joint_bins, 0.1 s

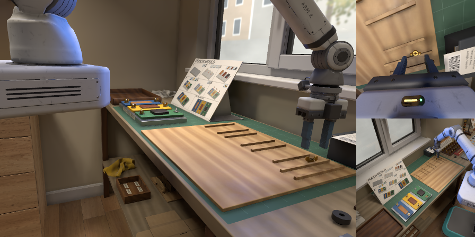R joints 38 67 69 -1 45 -99, 584 -415 64, -1 0 -100, 88 -48 0, 47. Torso joints 610. Base. Camera -95 -633 270, 64 73 -24, 76 -65 5

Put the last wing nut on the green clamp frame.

128 130 127 128 127 128 109 128 128 128 128
